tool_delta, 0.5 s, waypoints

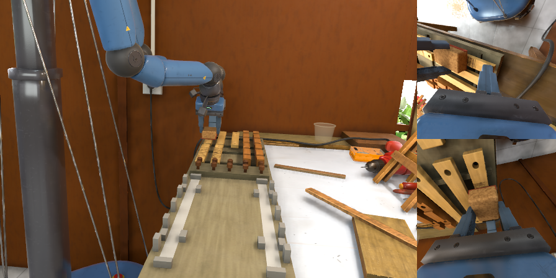R 16 268 1268, 4 90 43, -100 0 9, 50. L 27 284 1369, -3 89 -45, 8 45 89, 0. Base. Camera 349, 1 24 97, 100 -4 0

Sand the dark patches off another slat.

R516500498500501500490 L500501503501500500500 B500500500
